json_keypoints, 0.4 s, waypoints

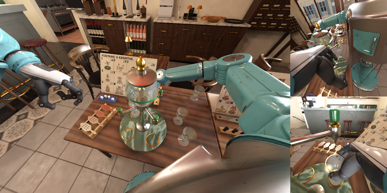R 496 -137 119, -36 52 -77, 82 57 0, 54, tips 15 8 124, 24 78 125, 6 77 126. L 420 105 328, -46 13 -88, 26 97 1, 34, tips 15 -13 111, 16 -81 111, 6 -43 74. Base. Camera 149 -36 574, 60 -30 -74, -45 -89 0
{"right": {"points": [539.3, -200.1, 211.6, 465.7, -158.5, 118.7, 526.7, -116.2, 119.0], "thumb": [14.9, 8.5, 124.3], "index": [23.7, 78.1, 125.4], "middle": [5.9, 77.2, 125.5]}, "left": {"points": [475.3, 89.9, 433.1, 427.0, 131.3, 327.8, 413.2, 79.0, 327.5], "thumb": [15.3, -13.1, 110.7], "index": [15.7, -80.9, 111.5], "middle": [6.2, -43.4, 74.2]}, "base": [0.0, 0.0, 0.000]}

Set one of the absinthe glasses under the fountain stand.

{"right": {"points": [539.1, -199.0, 203.3, 472.2, -153.6, 109.7, 521.2, -119.6, 110.2], "thumb": [16.0, 20.2, 123.6], "index": [23.1, 72.3, 124.7], "middle": [5.9, 71.6, 124.4]}, "left": {"points": [475.5, 90.0, 432.9, 427.1, 131.4, 327.7, 413.3, 79.1, 327.3], "thumb": [15.2, -13.1, 110.7], "index": [15.6, -80.9, 111.5], "middle": [6.2, -43.4, 74.3]}, "base": [0.0, 0.2, 0.000]}
